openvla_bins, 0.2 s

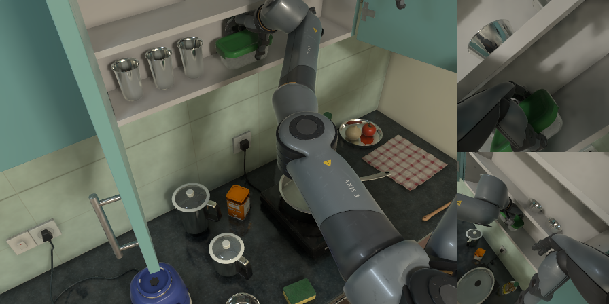R 332 -350 879, 6 73 68, -74 -43 52, 96, tips 17 -13 122, 29 106 124, 6 107 125, -18 107 121. L 57 -282 1029, -10 53 84, 53 74 -40, 74, tips 17 -8 123, 29 -101 124, 6 -95 125, -17 -97 121. Camera 1093, -6 -73 -68

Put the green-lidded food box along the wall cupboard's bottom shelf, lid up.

128 128 128 128 128 128 255 128 128 128 128 128 128 128 128 128 128 128 128 128 127 128 128 128 128 156 128 128 128 128 128 128 128 128 128 128 128 128
